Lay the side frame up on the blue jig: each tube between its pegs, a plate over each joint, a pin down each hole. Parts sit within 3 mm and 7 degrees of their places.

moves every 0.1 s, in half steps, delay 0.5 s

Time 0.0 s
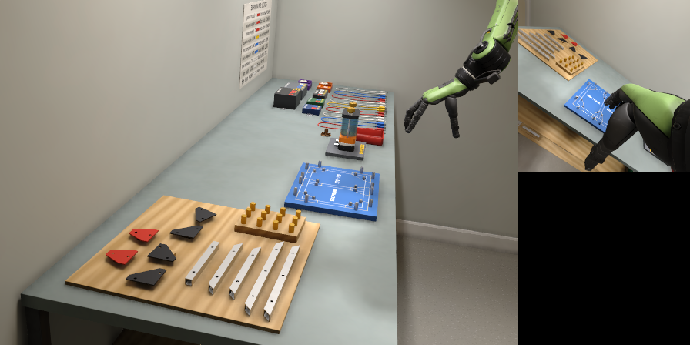C521 R618589578500600500402500519096t515488623i521606624m504606625r487607622e676489615

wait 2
Ri501500500r500489501
Ri502500500m501500500r500458494
Ri502500500m502500500r502437467
Rm502500500r503451448
Rr502480458
Rr501497480
Rr500499493
Rr500500495
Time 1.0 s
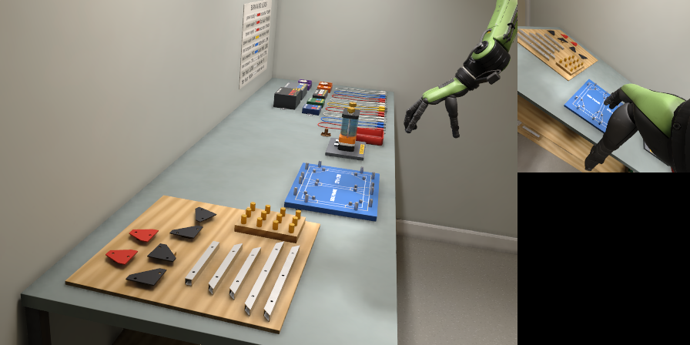C521 R618589578500600500402500519096t515488623i523605624m505606625r487575620e676489615

B500500503
B501500509
B503500519
R498500499 B504500530
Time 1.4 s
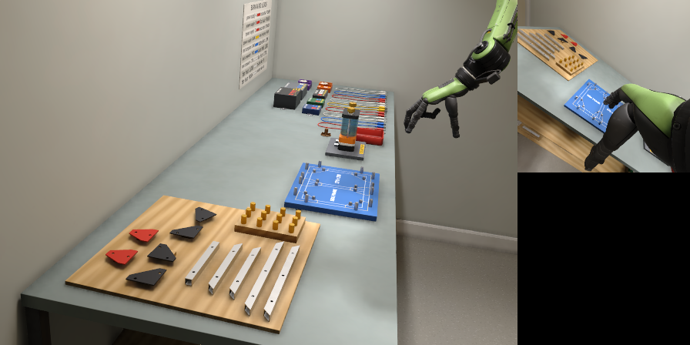C521 R618589578500600500402500519096t515488623i523606624m506606625r490540570e676489615

B505500540
R496500498 B506500548
B508500555
B509500562
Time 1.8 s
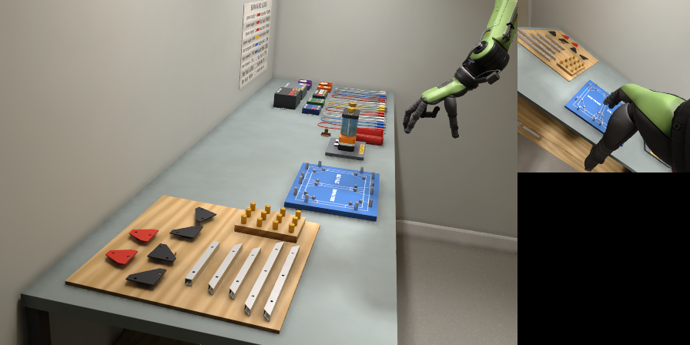C521 R616589577500600500402500518096t515488623i523606624m506606625r490540566e675489615

R499500497 B510501569
B510501575
B511501579
B511501582
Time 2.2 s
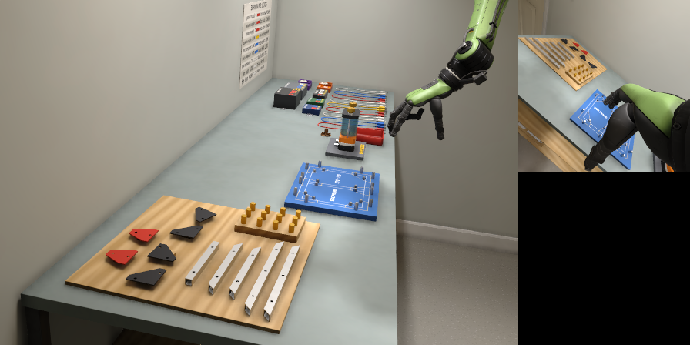C521 R603589568500600500400500506096t515488623i523606624m506606625r490540566e660489612

B511501584
B511501585
R501498498 B512501585
B512501584
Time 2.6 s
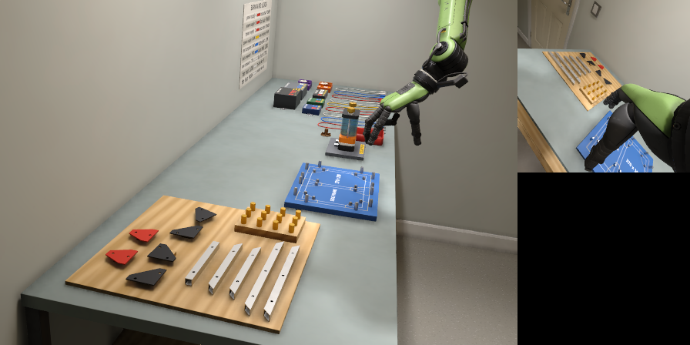C521 R584589549500600500401500486096t515488623i523606624m506606625r490540566e631489604

B511501581
B510501577
B510501572
R502500501 B509501566
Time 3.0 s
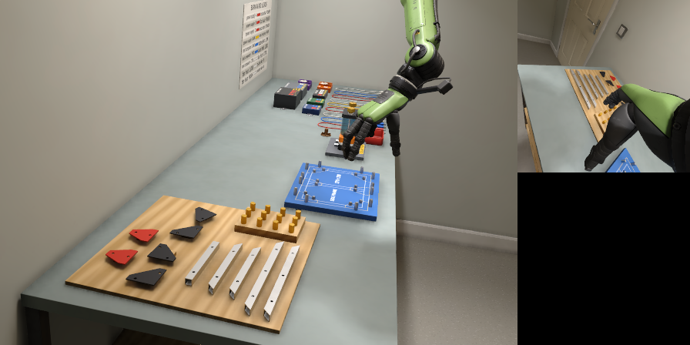C521 R567589522500600500407500462096t515488623i523606624m506606625r490540566e599488587

B508501559
B507501552
B506501544
B505500534
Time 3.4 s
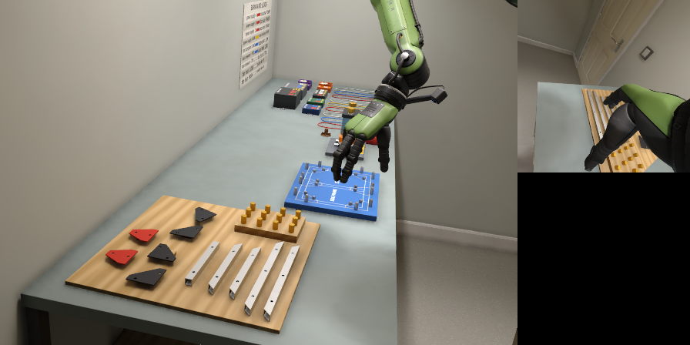C521 R557589492500600500419500442096t515488623i523606624m506606625r490540566e573488563

B503500525
R501500503 B502500515
B501500507
R501500503
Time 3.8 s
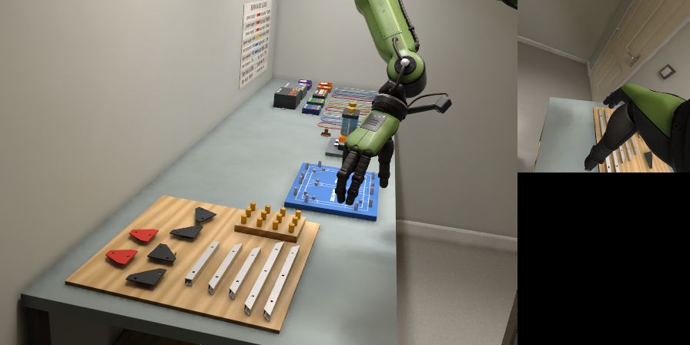C521 R554589470500600500430500429096t515488623i523606624m506606625r490540566e558488541

hold
hold
hold
hold
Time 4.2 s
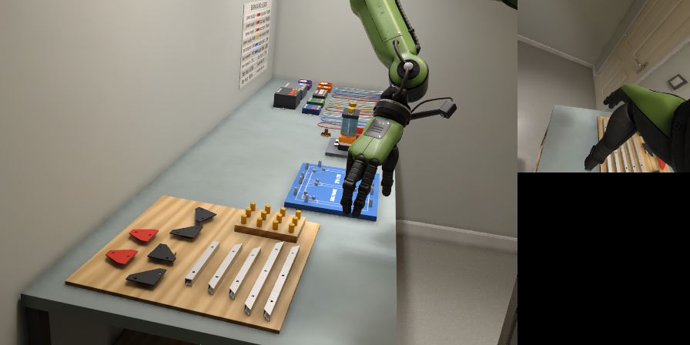C521 R555589462500600500434500425096t515488623i523606624m506606625r490540566e552488531

R494498500499502502500
R476496501498506506500
R452492502495510511500
R429488505495514517500
R408484512493520523500
R390478519492526525500
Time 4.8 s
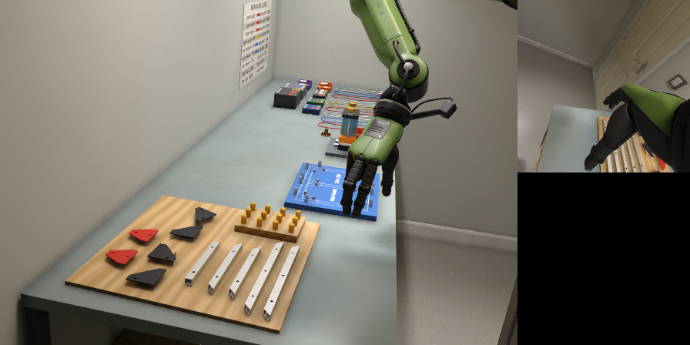C521 R555589462500600500434500425096t515488623i523606624m506606625r490540566e552489531

R378476532491534527500
R372474542492538529500
R373478555493542527500
R380484565493544523500
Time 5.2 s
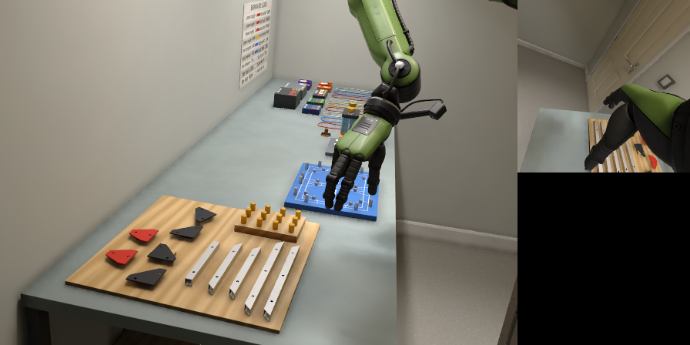C521 R545587462493600498430493429096t515488623i523606624m506606625r490540566e554491535

R391496574492548518500
R406510576493550512500
R423528570493548506500
R440542560494546500500
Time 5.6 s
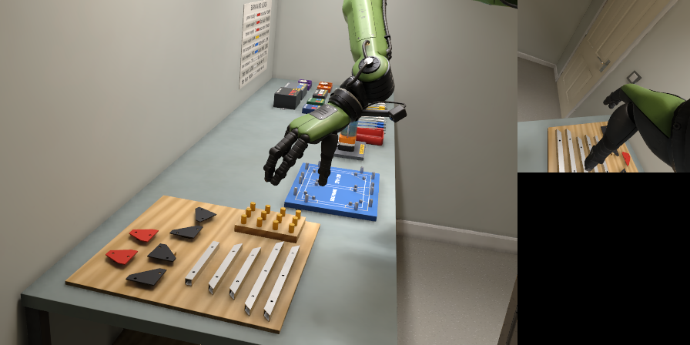C521 R520583468473596496419475447096t515488623i523606624m506606625r490540566e560499544

R457554547494542493500
R474564530494538489500
R489570515494534484500
R503572499492528482500
